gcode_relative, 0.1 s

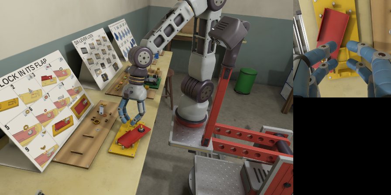R 587 319 70, 4 27 -96, 99 -12 1, 15, tips 18 -16 147, 18 16 147, -18 15 146, -18 -16 147. Base. Camera 440 942 539, 12 -86 -49, -98 -19 8

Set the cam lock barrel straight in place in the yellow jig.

G91 G1 X-9.7 Y0.5 Z0.6 A-0.4 B0.0 C-4.4 S15.7
